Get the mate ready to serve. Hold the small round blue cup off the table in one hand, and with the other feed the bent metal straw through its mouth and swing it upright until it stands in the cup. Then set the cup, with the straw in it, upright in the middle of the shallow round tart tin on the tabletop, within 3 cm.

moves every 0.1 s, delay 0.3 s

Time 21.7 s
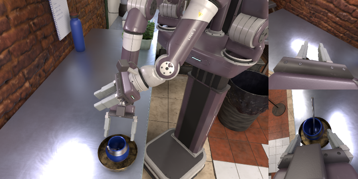C539 R486645363489575434401499516094e506537423 L470591354413549491483488598036e559511383

R502481513
R501491506
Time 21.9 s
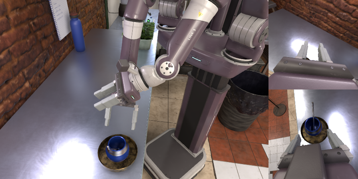C539 R487636369489575434401499516094e507527427 L470590354413549491483488598036e559511383

hold
hold
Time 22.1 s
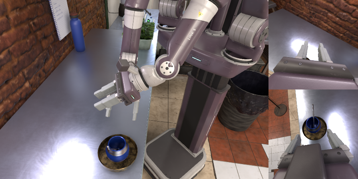C539 R488629373489575434401499516094e507520430 L470590354413549491483488598036e559511383

hold
hold
